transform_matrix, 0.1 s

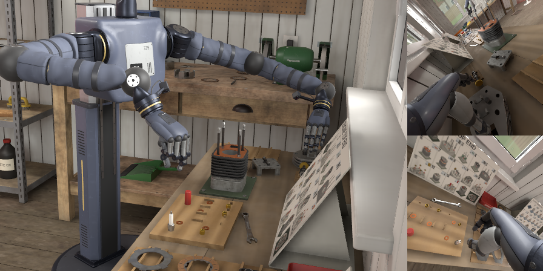R 585 -319 172, 0 0 -100, 98 20 0, 10, tips 15 29 124, 15 64 125, 7 44 74, -10 40 66, -21 39 60. L 582 393 59, 5 -15 -99, -34 93 -16, 96, tips 15 15 121, 21 -108 122, 4 -110 124, -12 -110 120, -29 -107 100. Base. Camera 1395 -1183 608, -61 74 -29, 76 65 4
right matrix: -0.205 0.979 0.000 0.585 0.979 0.205 -0.003 -0.319 -0.003 0.000 -1.000 0.172; gripper: 0.010; thumb: 0.015 0.029 0.124; index: 0.015 0.064 0.125; middle: 0.007 0.044 0.074; ring: -0.010 0.040 0.066; little: -0.021 0.039 0.060
left matrix: -0.939 -0.340 0.049 0.582 -0.343 0.927 -0.153 0.393 0.007 -0.161 -0.987 0.059; gripper: 0.096; thumb: 0.015 0.015 0.121; index: 0.021 -0.108 0.122; middle: 0.004 -0.110 0.124; ring: -0.012 -0.110 0.120; little: -0.029 -0.107 0.100
base: 0.000 0.000 0.000

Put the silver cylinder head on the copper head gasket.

right matrix: -0.205 0.979 0.000 0.585 0.979 0.205 -0.003 -0.319 -0.003 -0.001 -1.000 0.172; thumb: 0.015 0.028 0.124; middle: 0.006 0.044 0.073; little: -0.022 0.039 0.059
left matrix: -0.939 -0.340 0.049 0.583 -0.344 0.928 -0.147 0.394 0.005 -0.155 -0.988 0.051; thumb: 0.015 0.016 0.121; index: 0.021 -0.108 0.123; middle: 0.004 -0.109 0.124
